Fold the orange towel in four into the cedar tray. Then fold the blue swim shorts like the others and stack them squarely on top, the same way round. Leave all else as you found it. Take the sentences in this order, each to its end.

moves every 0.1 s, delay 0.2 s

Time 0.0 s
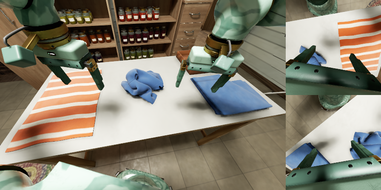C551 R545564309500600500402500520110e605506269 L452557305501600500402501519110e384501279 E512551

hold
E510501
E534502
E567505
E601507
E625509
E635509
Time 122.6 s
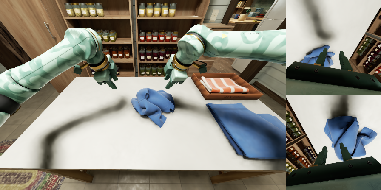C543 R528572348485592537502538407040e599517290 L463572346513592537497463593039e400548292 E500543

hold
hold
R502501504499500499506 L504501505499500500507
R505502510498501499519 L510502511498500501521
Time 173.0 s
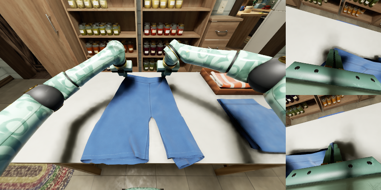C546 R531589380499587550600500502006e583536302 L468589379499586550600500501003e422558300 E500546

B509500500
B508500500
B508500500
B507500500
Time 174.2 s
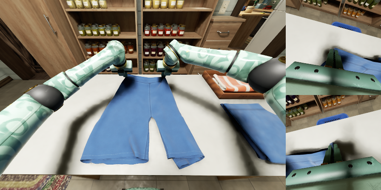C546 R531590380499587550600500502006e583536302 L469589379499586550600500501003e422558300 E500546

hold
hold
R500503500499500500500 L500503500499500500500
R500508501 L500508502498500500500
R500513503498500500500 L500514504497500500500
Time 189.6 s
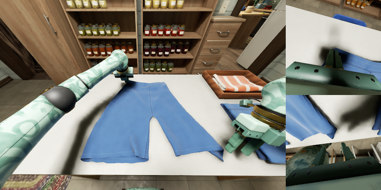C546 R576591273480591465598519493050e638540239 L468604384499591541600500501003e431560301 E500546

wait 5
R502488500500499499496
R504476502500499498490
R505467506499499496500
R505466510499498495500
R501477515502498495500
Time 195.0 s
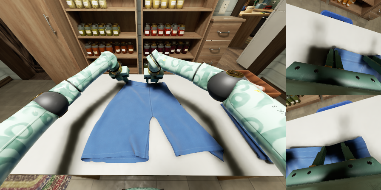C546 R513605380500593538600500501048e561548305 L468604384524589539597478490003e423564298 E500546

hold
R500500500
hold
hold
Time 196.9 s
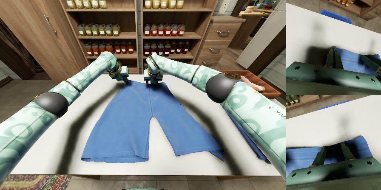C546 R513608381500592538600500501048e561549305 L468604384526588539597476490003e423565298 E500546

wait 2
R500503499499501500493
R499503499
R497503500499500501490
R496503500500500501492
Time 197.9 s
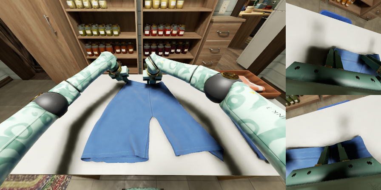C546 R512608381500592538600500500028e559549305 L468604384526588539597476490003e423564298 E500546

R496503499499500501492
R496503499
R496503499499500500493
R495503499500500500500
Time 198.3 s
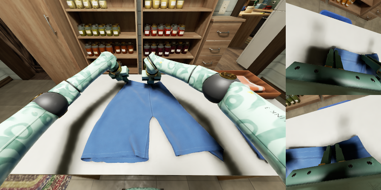C546 R511608380500592538600500500014e558549305 L468604384526588539597476490003e423565298 E500546

R495504499500500500495
R495503499500500500495
R496503499499500501495
R497503500
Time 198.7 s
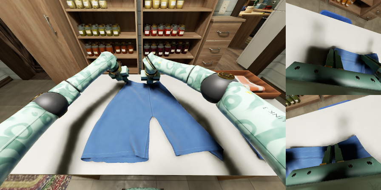C546 R509608380501592538600499500010e556549305 L468604384526588540597476490003e422565298 E500546

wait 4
R499504499
hold
R499504499500499500500
hold
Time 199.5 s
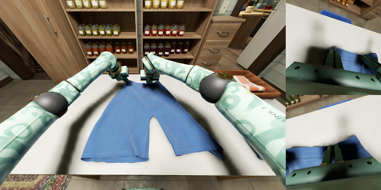C546 R508608380500593538600500500009e555549305 L468604384526588540597476490003e423565298 E500546

hold
R499498499500500500500 L500495499501500500500
R499492497501500500500 L500489498
R499484496502501501500 L500482497502500500500
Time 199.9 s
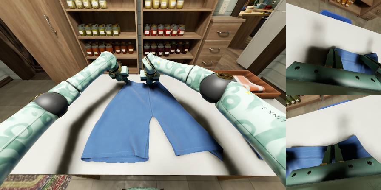C546 R508608380500592538600499501009e556549305 L468604384526588540597476490003e422564298 E500546

R500476495503500501500 L501477495503500500500
R500472495504500500500 L501476494503501500500
R500473495504500500500 L500476495503501500500
R500474496503500500500 L500475496503500500500
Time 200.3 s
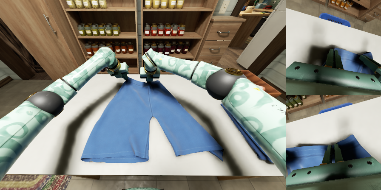C546 R508602379500591541600500500009e560546305 L469597383526587542597477490003e420563298 E500546

R500474496503500500500 L501475495503500500500
R500473495503500500500 L501475495503500500500
R500473495503500500500 L500476495503500500500
R500473495503500500500 L501475495502500500500
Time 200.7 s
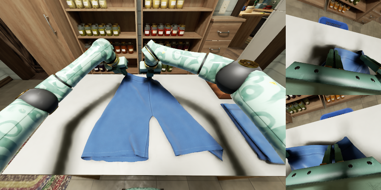C546 R508590377500589546600500500009e564540305 L469586380526585546597477488003e417560298 E500546

R500474495503500500500 L501476495502500500500
R500476496503500500500 L501478496503500500500
R500480496503500500500 L500481496
R500484497 L500485497502500500500
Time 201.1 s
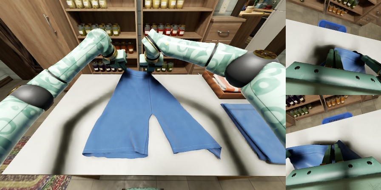C546 R508579375500587550600500501009e567534305 L469576379526583549597478487003e415556298 E500546

R500489497501500500500 L500489498
R500493499 L500494498
hold
hold
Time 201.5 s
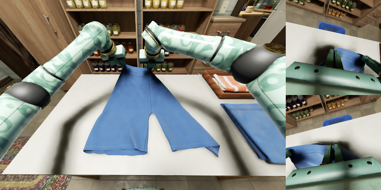C546 R508573374500585552600500501009e568530304 L469571378525582551597478487003e414554298 E500546

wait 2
R501499499 L502499499500501500500
R508499499501501498500 L509499500500502498500
R517499500501503496500 L517499500501503496500
R525500500501504494500 L525500499501504494500
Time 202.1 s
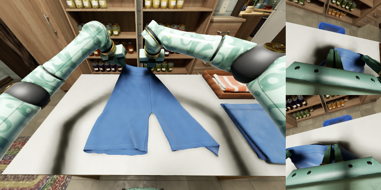C546 R508573374500585552600500501009e568530304 L470571378526582551597478486003e414553298 E500546

R528500500501505492500 L528500499501505492500
R525499501501506491500 L525501500501505491500
R519499500501506491500 L519501500501506491500
R511500500501505492500 L511502500501505491500
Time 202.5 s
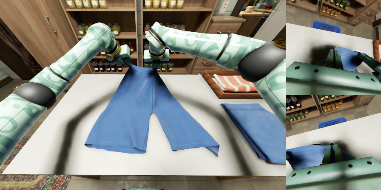C546 R517573375509584554600492495009e572528303 L479571378535579550594471481003e418555299 E500546

R503502501501504493500 L503504500501504493500
R495507501500503495500 L494509500500503495500
R488513501500502497500 L488513501500502497500
R483517500500501498500e479505502 L483517501500501498500
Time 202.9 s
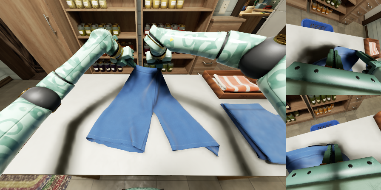C546 R523573375521582554598482488009e569526303 L484572378546574548589461475003e419559299 E500546

R481519500e476506503 L481518501
R481518501 L481518501500500499500
R482518501 L483518501
R484516501 L484516502500500501500
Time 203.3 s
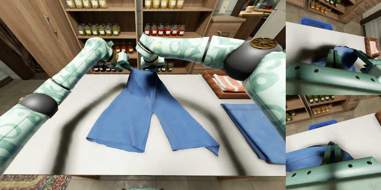C546 R518579376526581553596478486009e560528304 L479578379550572547586458472003e414564296 E500546

R484515501501500501500 L484516502500499501500
R484515501 L484515502500499501500
R484516501500499502500 L483516501500499501500
R483516501500498502500 L484516501500499502500
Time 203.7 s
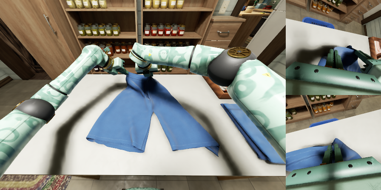C546 R509588377526581553597478486009e553533305 L471586380550573547587458473003e411568293 E500546

R484515501500498503500 L484516501500498503500
R484515501500498504500 L484516501500497504500
R484515501501497504500 L484515502501497504500
R485514502501497504500 L486514501500497504500
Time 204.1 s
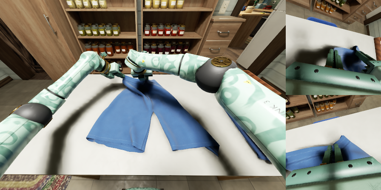C546 R503594377523582553597481488009e547538304 L464593380547574548588460474003e409570291 E500546

R487512501500497504500 L487512501500498504500
R490508501500498503500 L490508501500498503500
R493505500500499502500 L493505501500499502500
R496502500501499502500 L496502500500499502500
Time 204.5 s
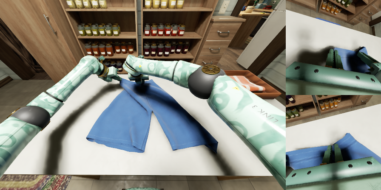C546 R496601378516583554599486491009e544543303 L458599381541577549591466478003e407572289 E500546

hold
hold
hold
R500500499500500500531
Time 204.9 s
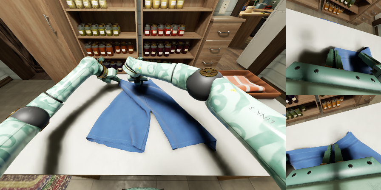C546 R494602378513583555599489493009e543545303 L456601381538578550592468479003e407572289 E500546

hold
hold
hold
hold
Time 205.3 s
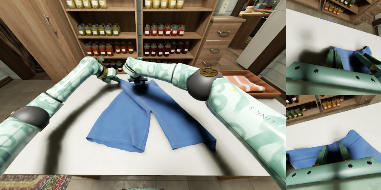C546 R494602378513583555599489493037e543545303 L456601381538578550592468479003e406572289 E500546

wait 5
R501492500499499501503
R503485500498498503507
R506479501497497505500
R509478502496495507503
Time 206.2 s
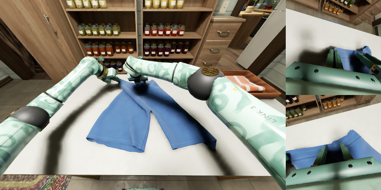C546 R495601378512583554599490494047e544544303 L456601381538578550592468479003e407572289 E500546

R511483503496493505500
R513490503496492502500
R515497504496490498500
R517500505496489496500
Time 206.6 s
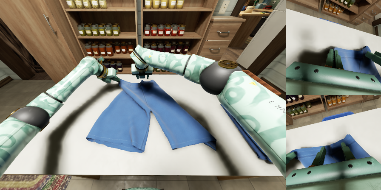C546 R498593379502587550600497502050e552540305 L456601381538578550592468479003e406572289 E500546

R520501507497489494500
R522502507497489494500
R522503507497489495500
R520504506497491496500
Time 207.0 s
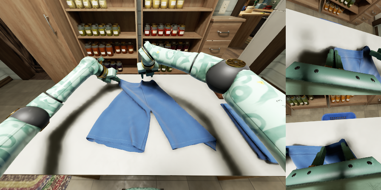C546 R505593382500589546598492516050e556540305 L456601381538578550592468479003e406572289 E500546

R516503506498493496500
R511503504499495497500
R505501501
R502500500
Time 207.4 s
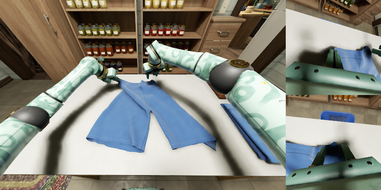C546 R514595385500591542594486530050e559540305 L456601381538578550592468479003e406572289 E500546

hold
hold
R497502498499500502493
R494506498499500505478
R492511497498500508500
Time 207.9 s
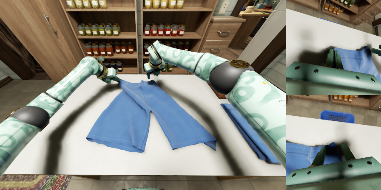C546 R515595385500591542594485531050e559540305 L456601381538578550592468479003e407572289 E500546

R492514497498500510496
R494515498498500508500
R498514499499500505500
R499511499
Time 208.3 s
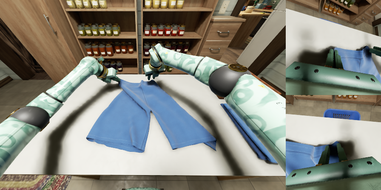C546 R512600384491591540595495532024e561544305 L456601381538578550592468479003e407572289 E500546

R500507500
R500504499
hold
hold
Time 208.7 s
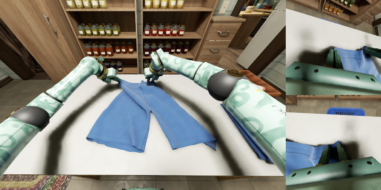C546 R511605384487591539595500532024e561547305 L456601381538578550592468479003e406572289 E500546

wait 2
R500500500
R500501500
R500502499
R500502499
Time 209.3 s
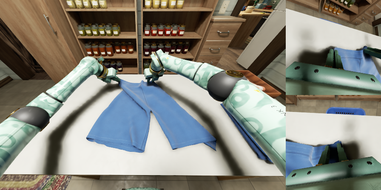C546 R511605384487591539595500532024e561548305 L456601381538578550592468479003e406572289 E500546

R500502500
R500502500
hold
hold
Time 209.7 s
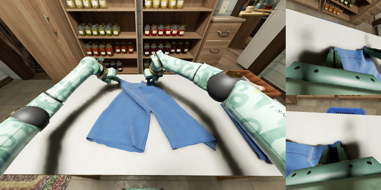C546 R511606384487591539595500532024e561548305 L456601381538578550592468479003e406572289 E500546

R500501499
hold
hold
R500501499
hold
hold
R500501499499500500493
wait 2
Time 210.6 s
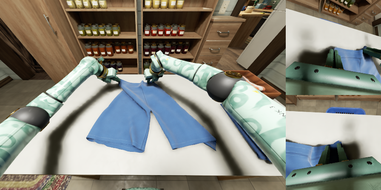C546 R511607384487591539595500532024e561549305 L456601381538578550592468479003e406572289 E500546

R500502499
R500502500500500501496
R500501500
R500501499
